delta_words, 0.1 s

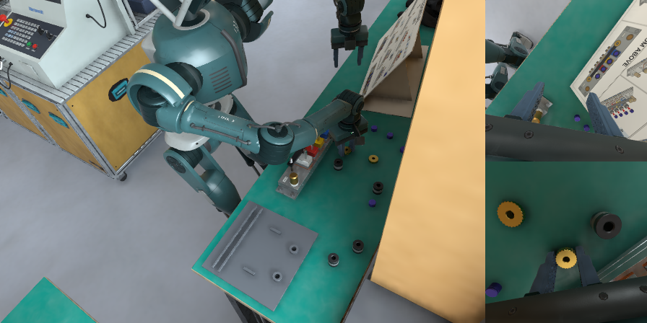R 181 944 780, 0 100 0, -91 0 -41, 29. L 223 795 1041, 0 100 0, 100 0 -8, 64. Base. Camera 961, -13 76 63, 99 17 0

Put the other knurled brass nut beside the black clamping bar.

R left 3 up 40 near 1 tipaway 0 close 10 L right 1 down 3 near 8 ccw 2 B500500500
